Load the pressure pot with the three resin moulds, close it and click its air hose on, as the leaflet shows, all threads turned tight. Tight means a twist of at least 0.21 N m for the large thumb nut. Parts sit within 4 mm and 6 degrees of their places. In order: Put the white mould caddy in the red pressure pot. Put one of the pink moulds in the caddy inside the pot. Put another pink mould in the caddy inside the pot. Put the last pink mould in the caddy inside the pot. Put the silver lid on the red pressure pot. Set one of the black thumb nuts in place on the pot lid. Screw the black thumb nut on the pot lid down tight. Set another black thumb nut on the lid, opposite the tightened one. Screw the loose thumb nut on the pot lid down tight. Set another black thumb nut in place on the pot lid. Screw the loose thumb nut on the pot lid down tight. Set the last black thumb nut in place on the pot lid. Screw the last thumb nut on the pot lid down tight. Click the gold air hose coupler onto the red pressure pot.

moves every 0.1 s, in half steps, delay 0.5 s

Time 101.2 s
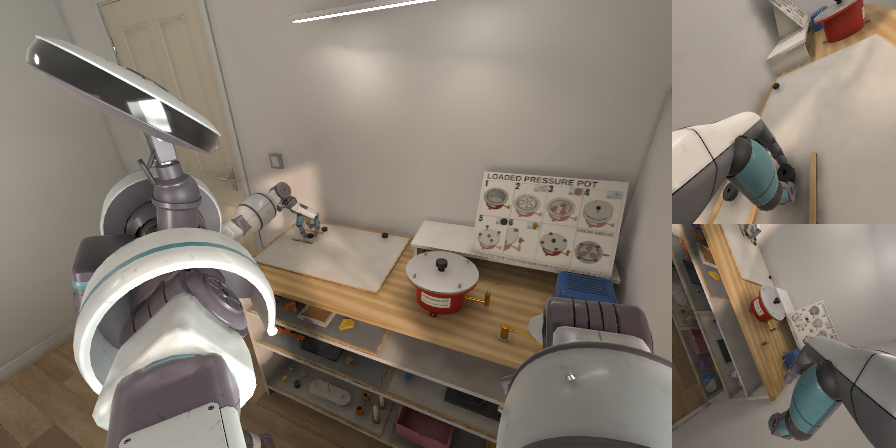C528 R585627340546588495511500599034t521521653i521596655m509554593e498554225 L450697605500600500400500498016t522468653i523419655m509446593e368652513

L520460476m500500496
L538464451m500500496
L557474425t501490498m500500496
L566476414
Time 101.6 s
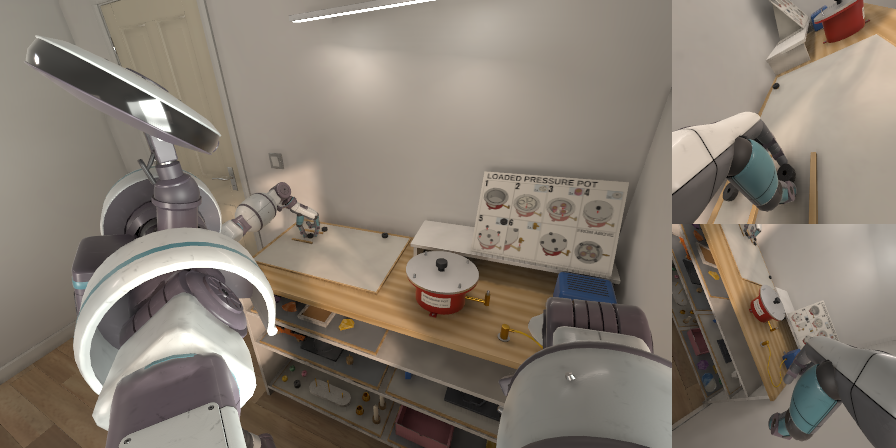C528 R585627340546588495511500599034t521521653i521596655m509554593e498554225 L450697605500600500400500498014t522467653i523420655m509446590e368652512

L571476410m500500496e508532473
L572478408
L572476408m500499497
L571476410
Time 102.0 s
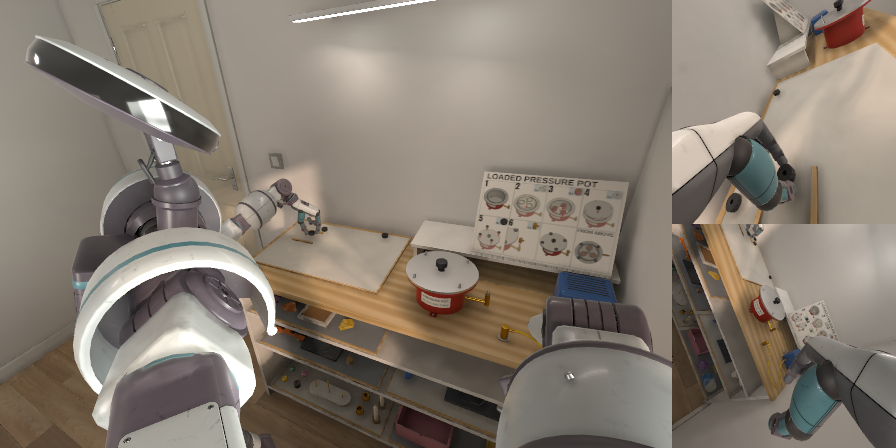C528 R585627340546588495511500599034t521521653i521596655m509554593e498554225 L455691598500600500400500498014t521467653i523420655m509446585e366654510

L570476407498498499500
L570476407m500499498e528524483
L572476408e534524483
L572476408e539522487
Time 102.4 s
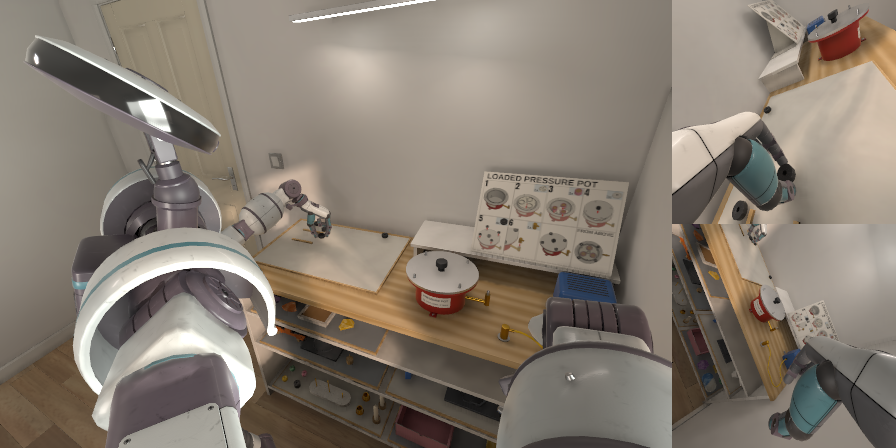C528 R585627340546588495511500599034t521521653i521596655m509554593e498554225 L469686580500600500400500498014t521467653i523420655m509446581e367660505

L572476408e541518488
L570476407e546518488
L572476408e550516487
L570478407e554518487
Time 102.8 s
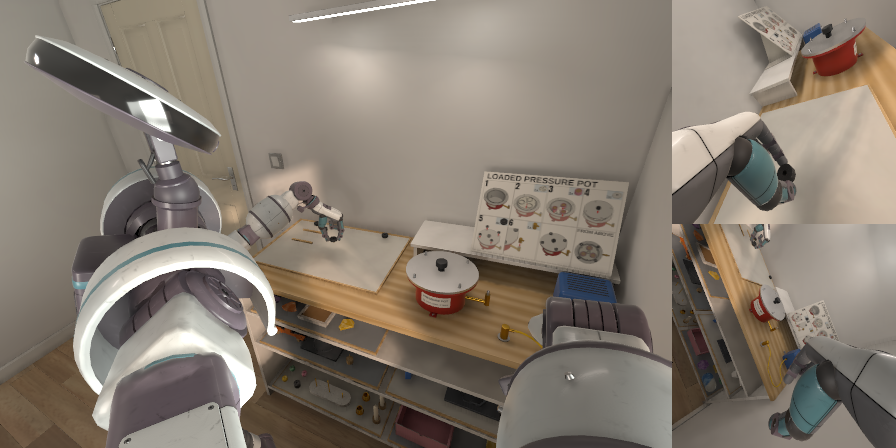C528 R585627340546588495511500599034t521521653i521596655m509554593e498554225 L483681561500600500400500496015t521467653i523420655m509445579e372664502

L572476408e559516486
L572476408e563516486
L570476407e566514485
L570476407e569512482
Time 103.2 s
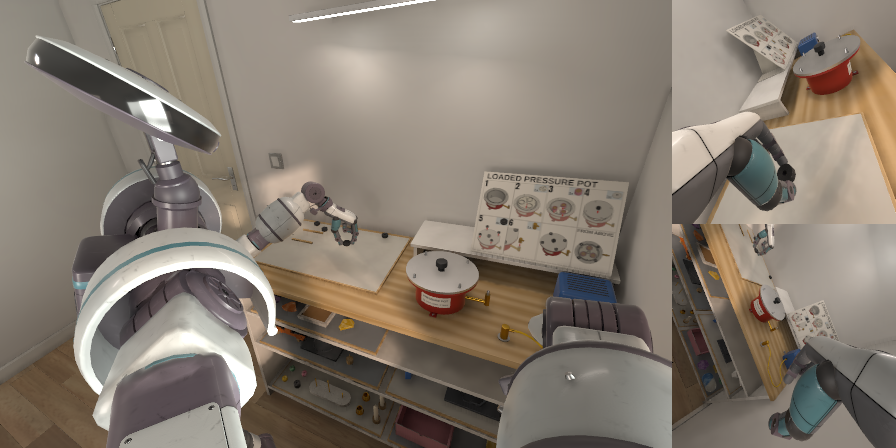C528 R585626340546588495511500599034t521521653i521596655m509554593e498554225 L496676545500600500400500496015t521467653i523420655m509444578e379667500

L571476410e574510480
L572476408e577508478
L570478407e578508475
L570474407e581504474
